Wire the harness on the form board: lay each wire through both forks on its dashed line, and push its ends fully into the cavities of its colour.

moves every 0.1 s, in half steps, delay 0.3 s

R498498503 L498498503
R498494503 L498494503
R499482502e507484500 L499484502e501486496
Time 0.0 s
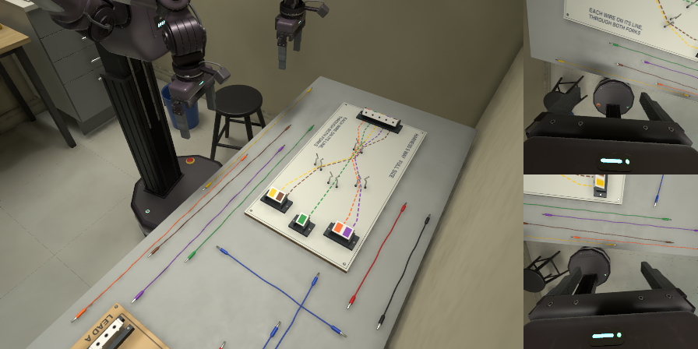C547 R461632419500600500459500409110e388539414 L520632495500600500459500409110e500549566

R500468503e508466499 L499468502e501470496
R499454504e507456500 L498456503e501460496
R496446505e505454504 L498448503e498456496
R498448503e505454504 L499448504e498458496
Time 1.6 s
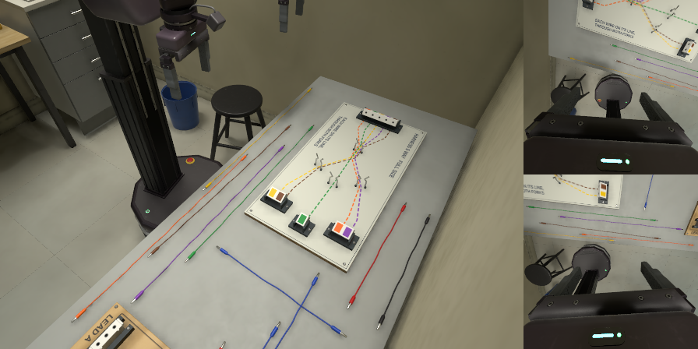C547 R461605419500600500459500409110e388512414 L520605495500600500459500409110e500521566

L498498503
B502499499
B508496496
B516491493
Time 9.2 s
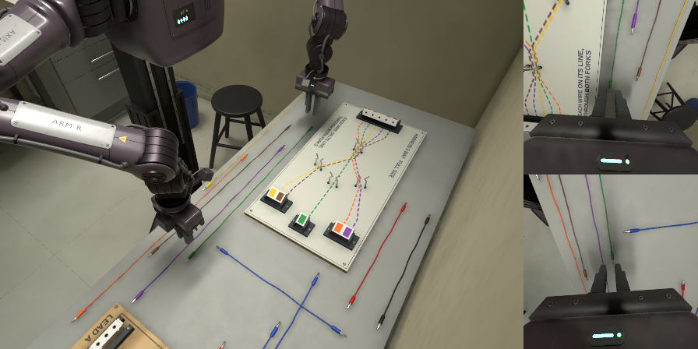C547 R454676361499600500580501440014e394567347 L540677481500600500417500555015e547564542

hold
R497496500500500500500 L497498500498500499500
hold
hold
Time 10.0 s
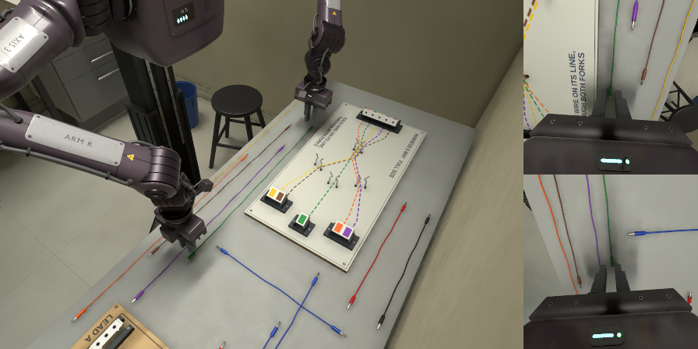C547 R454682361500600500582500442014e396569347 L539683481500600500418500558015e547568541

R498498503 L498498503
hold
hold
R501518498 L504518505
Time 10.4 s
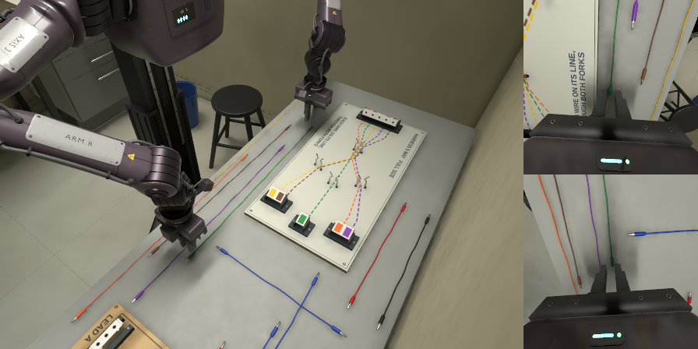C547 R454682361500600500582500442014e396569347 L539682482500600500418500558015e547568541

R504536498 L506536509
R503540500 L504540508
R500534500 L502534504
R499526502 L499526502e499520494
R499516502 L496516502e497520498
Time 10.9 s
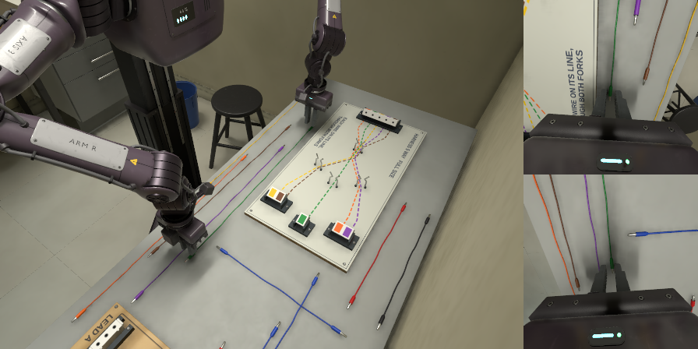C547 R455687361500600500582500442014e399571346 L540687483500600500418500558015e547571540

R499506502 L498506503e497512500
L499502502
hold
R499502502500500500485 L499502502500500500485
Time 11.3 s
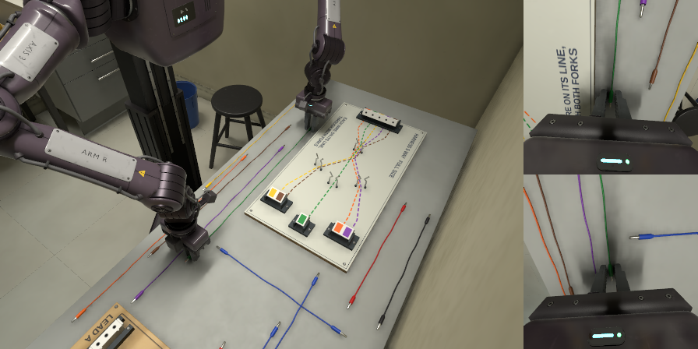C547 R455692360500600500582500442014e401573346 L540692483500600500418500558015e547574539

hold
hold
hold
hold
hold
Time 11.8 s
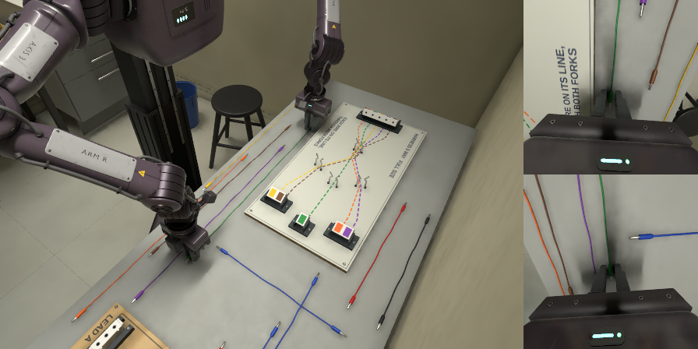C547 R455692360500600500582500442014e401573346 L540692483500600500418500558012e547574539

hold
hold
R500478507 L495478496
R503452510 L493452492
R509430511 L496432492
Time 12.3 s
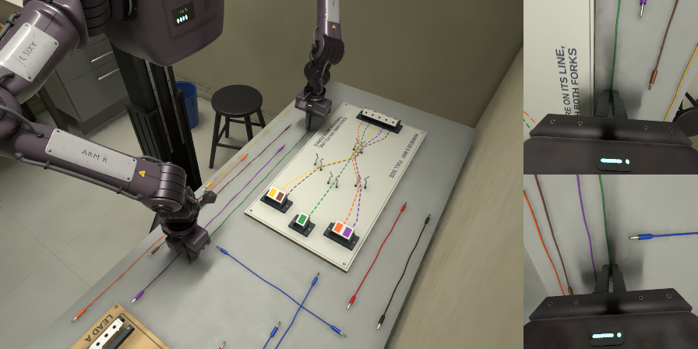C547 R455692360500600500582500442006e401573346 L540692483500600500418500558006e547574539

R514420515 L501422498
R525414516 L516414502499500502500
R539412514501500498500 L530410502
R551414512502500497500e526476492 L540416502497500500500e487464525
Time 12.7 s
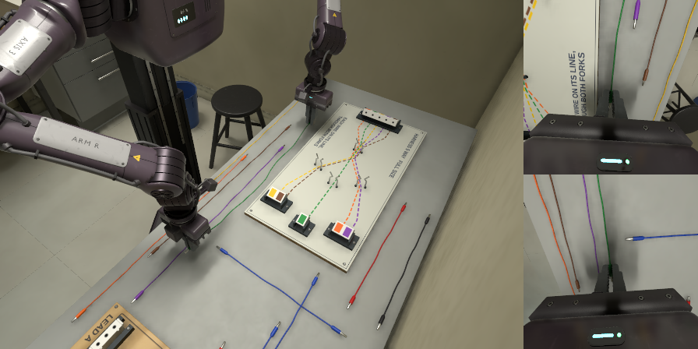C547 R457679363500600500582500442006e397569347 L540679481500600500418500558006e546569544

R558422515504500498500 L549424504496500502500
R566434518504500498500 L560434506496500502500
R573446519504500495500 L567446510496500502500
R585454520505500494500 L579454513493500502500
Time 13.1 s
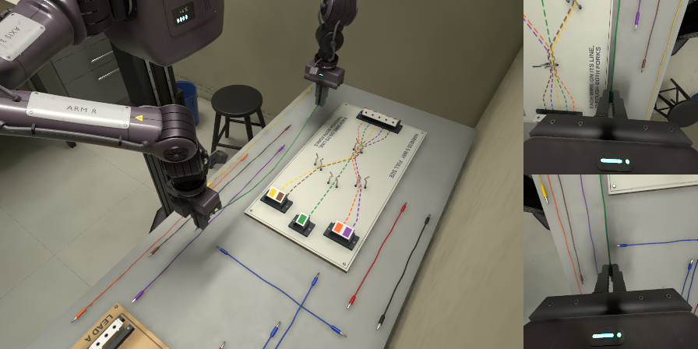C547 R468660366502600502582499442006e401564345 L549660482499600497418501558006e543562551

R590462519505498494500 L589462518493500502500
R593472518505498494500 L593472518492500501500
R592484520505500494500e582492503 L591482517493498502500
R592494520505500494500 L591494517494498501500
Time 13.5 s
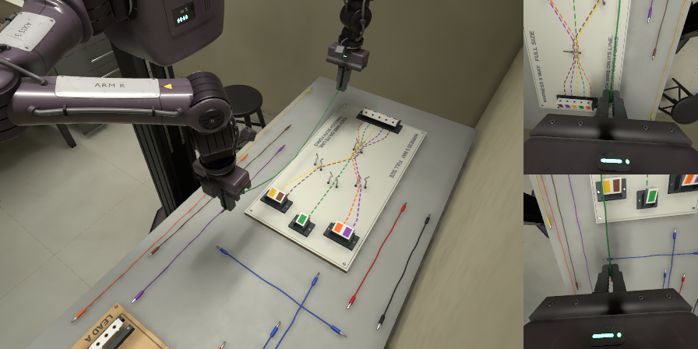C547 R486650370506600505582498443006e415562344 L566650484497600493418502558006e540559554

R593502518505500494500 L593502518493500500500
R590508519505500494500 L590506519492500501500
R583508519505500494500 L583506516494500501500
R563506512504500495500 L563506512496500499500
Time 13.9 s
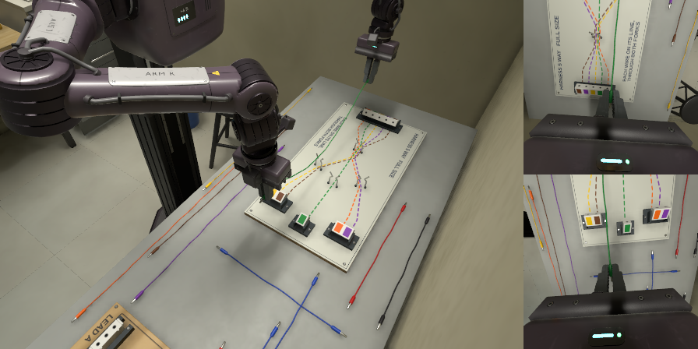C547 R507648374510599509582497443006e432561346 L587649488495599487418503557006e543558550

R541504508 L541504508
R516502505501502496500 L516500505e511496478
R502498501
hold
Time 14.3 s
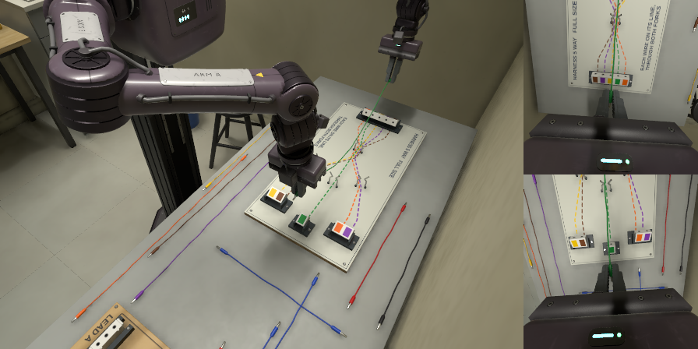C547 R523650377512599512582496442006e444563350 L603651491494598483418505557006e547559543

hold
L499500502
L499500502499500502500
R496502499
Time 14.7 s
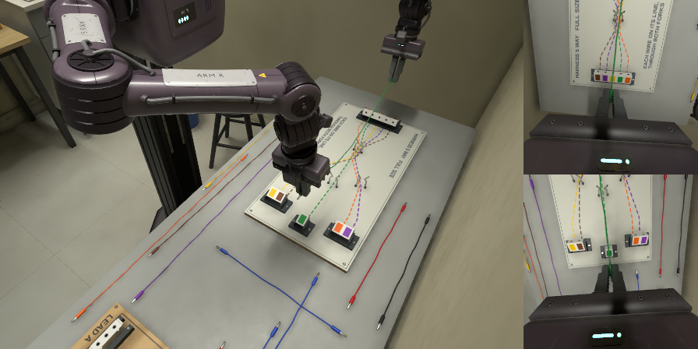C547 R523650377514598512581495442006e444564350 L603650491495598483418505557006e547558542

hold
hold
L496496499
hold
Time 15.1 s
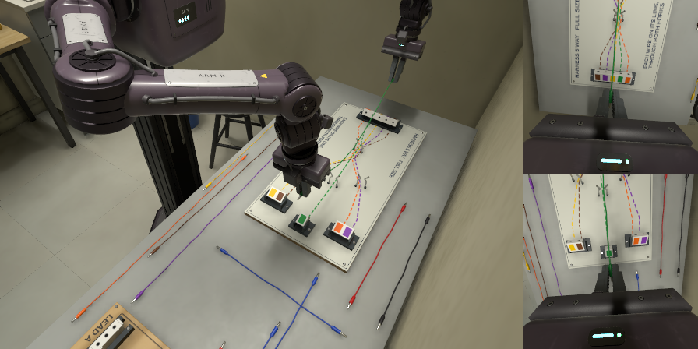C547 R523650377514598512581495442006e444564350 L603650492494598483418505557006e547559542

hold
hold
hold
R496518499 L496518499
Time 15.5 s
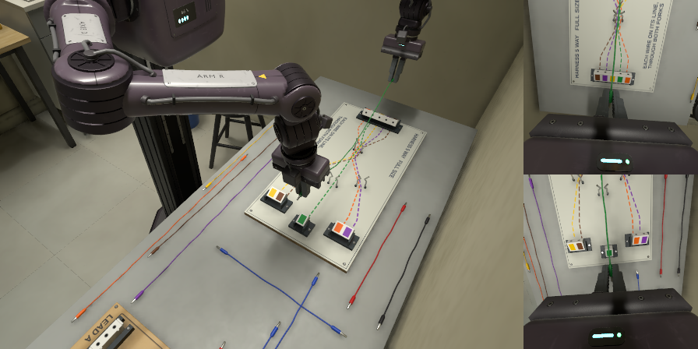C547 R523650377514598512581495442006e444564350 L603650492494598483418505557006e547558542

R496542499e515514506 L496542499
R498564499 L497564500
R500574500 L500574500
R499566502 L497564500
R501544506502498497500 L491542496497498500500
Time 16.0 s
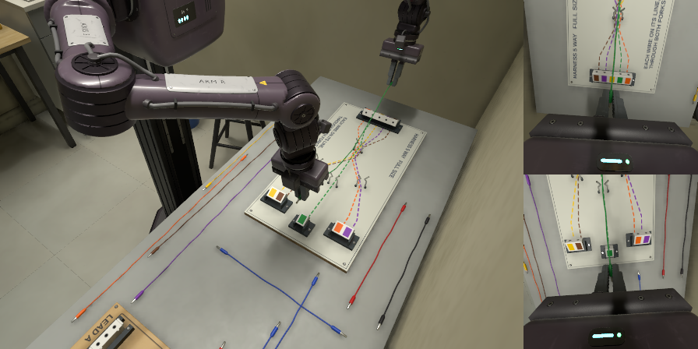C547 R523657377513598512581496442006e445567351 L603657491494598483418505557006e548562540

R510522520513498492500 L473520486489500509500
R523506539524498488500 L454504471480500517500
R532498548529500484500 L444498461475502521500
R532498551532498484500 L443496459473502523500
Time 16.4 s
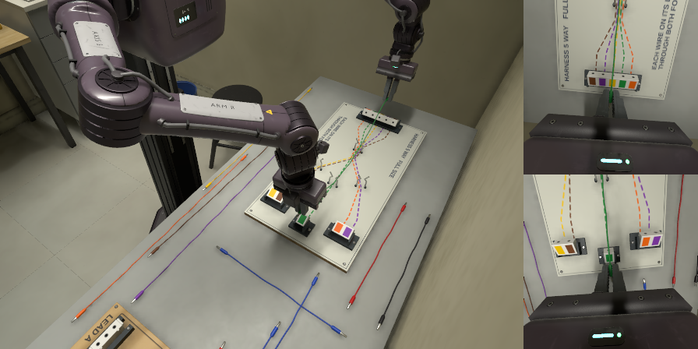C547 R524669378515598514582496443006e446573352 L602669491492598481417504556006e549567538

R527500542528498486500 L453498466477502521500
R519504531521500488500 L463504476484502515500
R508518513510500493500 L481516489491500509500
R496530499e510512507 L496528502
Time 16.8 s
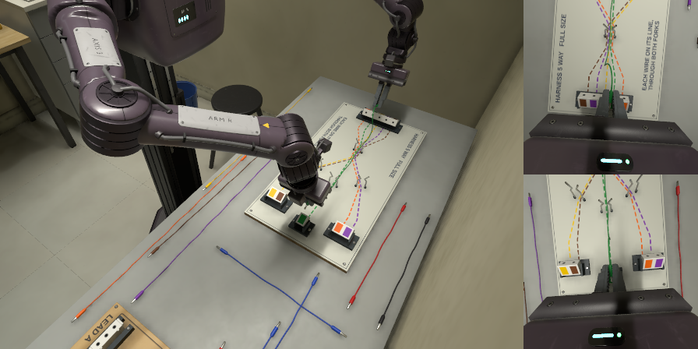C547 R531670389525591535582500443006e445579353 L591670483477590464418501557006e548570539

R492532494501500498500 L500532507
R493526492 L501526506
R494514495 L499514504
hold
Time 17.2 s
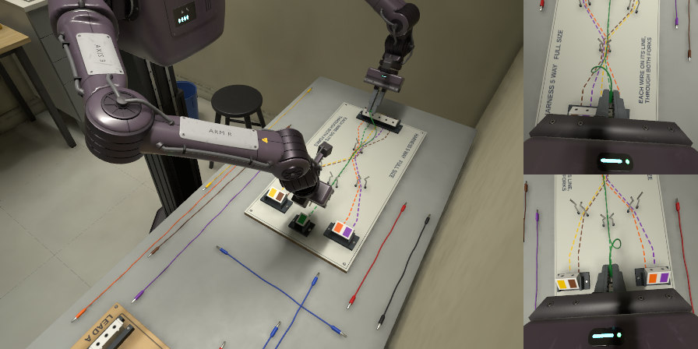C547 R533675391528587541582500443006e445582354 L588674481471587459418500557006e548573537

R497498500
hold
hold
hold
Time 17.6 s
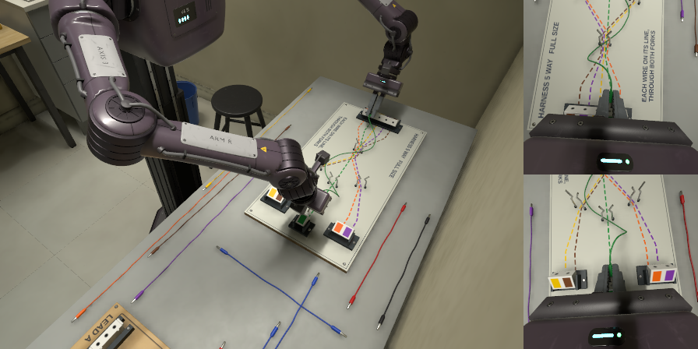C547 R532678390528587541582500443006e445583354 L589677482472587459418500557006e548574536

hold
L496496499
R496496499
L496498499
L496498499
hold
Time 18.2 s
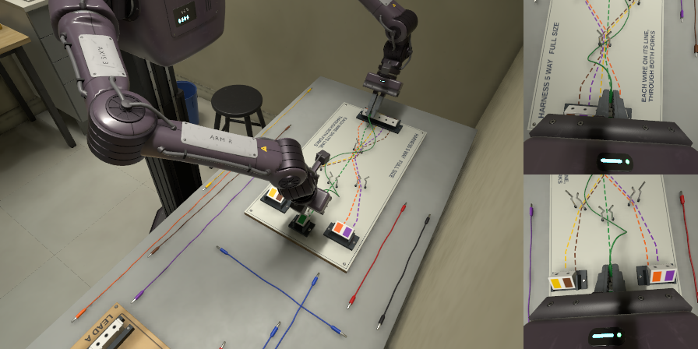C547 R532677390528587541582500443006e445583354 L589677482472587459418500557006e548574536

R497500498 L499498502
R494502495 L499500504
R490504493 L500502507
R490506490 L503504510
R490506490 L503504510
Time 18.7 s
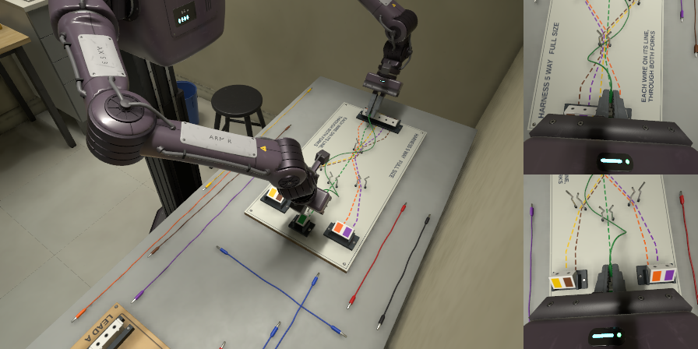C547 R532677390528587541582500443006e445583354 L589677482472587459418500557006e548574536

R491506491 L503504510
R493504492 L501504506500500500500
L499502504
R494502495
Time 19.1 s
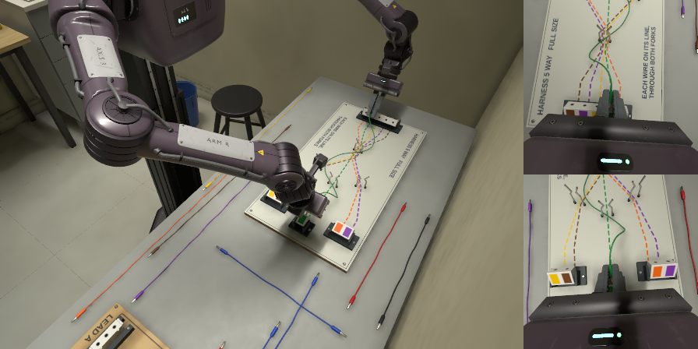C547 R531679388529586541582500443006e444583354 L590679484472587459418500557006e548575535

hold
hold
R493504492 L501504508
R490508490 L505506511
R486510485 L507510515
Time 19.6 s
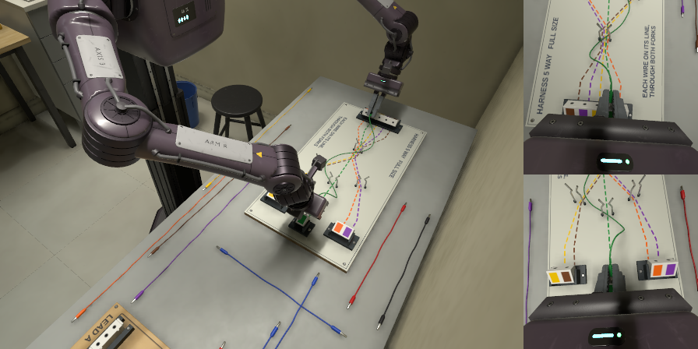C547 R531679388529586542582500443006e443583354 L590679484471586458418500557006e548575534

R484512481 L509510519
R484514478 L510512520
R484516478 L511514523
R486512482 L512514521
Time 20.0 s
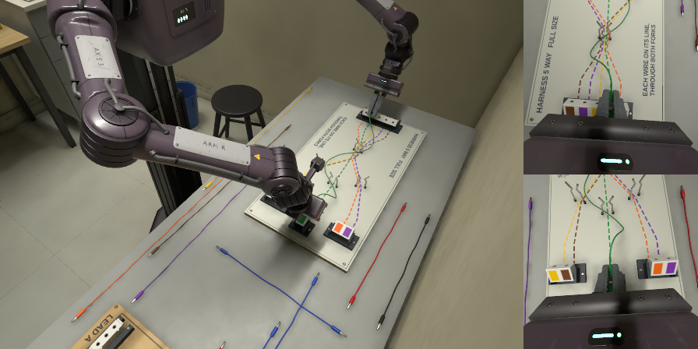C547 R530679387530585543583499444006e443584353 L591679485470586458418500558006e549576533

hold
R489510487 L503508512
R491506491 L501504508
R495502496 L498500503
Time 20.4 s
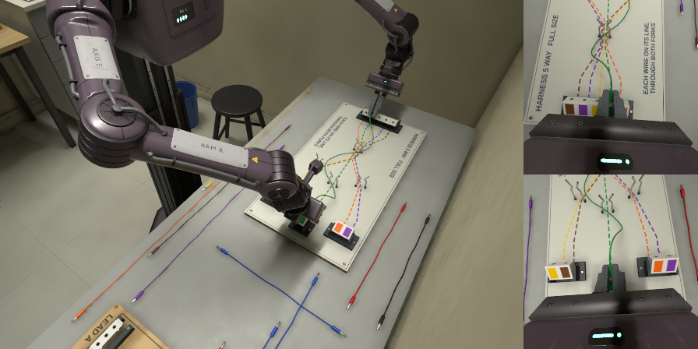C547 R529680386530585543583499444006e442584353 L591680486470585457418500557006e549577531

R497500500 L496498499
hold
R497498500
hold
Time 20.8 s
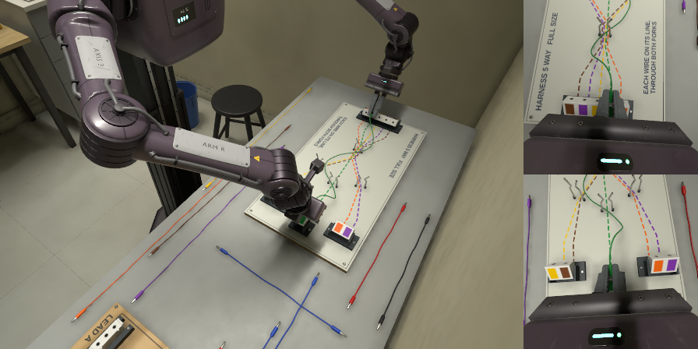C547 R529680386528586541582500443006e443584353 L591680486471586459418500557006e549576533

hold
hold
L494496498
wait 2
R497498500500500500510 L494496498500500500510
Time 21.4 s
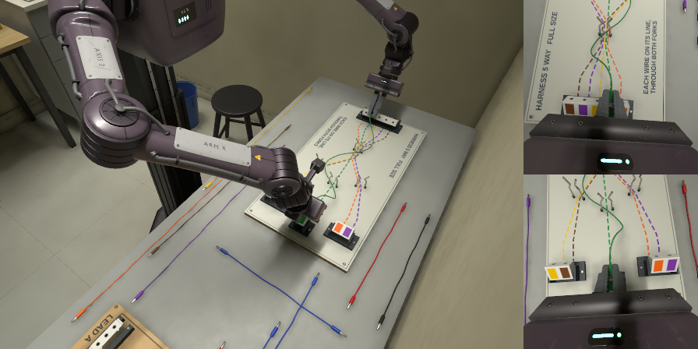C547 R529680386528587541582500443006e443583353 L591680486472587459418500557006e548576534

R497498500500500500509 L494496498500500500509
hold
hold
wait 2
R497496500 L497496500
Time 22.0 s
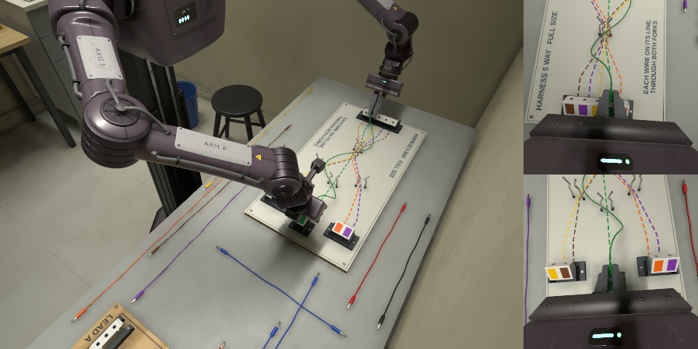C547 R529680386528587541582500443012e443583353 L591680486472587459418500557014e548576534

R497478498 L499476504
R493456492 L500454507
R484446488 L492446504e503468517
R470448483499500502500 L482448497503500500500
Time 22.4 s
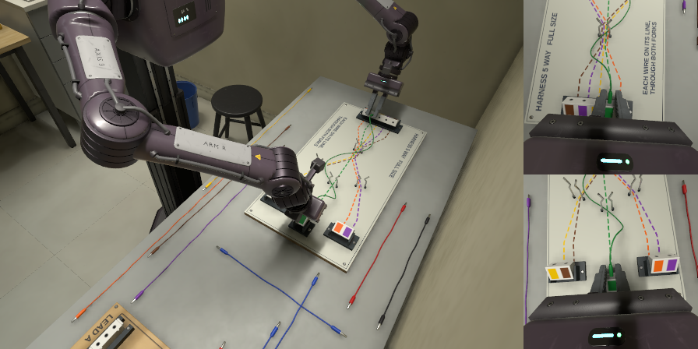C547 R529679386528587541582500443015e442583353 L591679486471587459418500557015e548575535

R444458471494500505500 L458456487505500496500
R421464459490500507500e445466477 L436464476510500493500
R406472456490500507500e434464479 L424472472511500491500
R400482457490500507500 L420478471511502491500
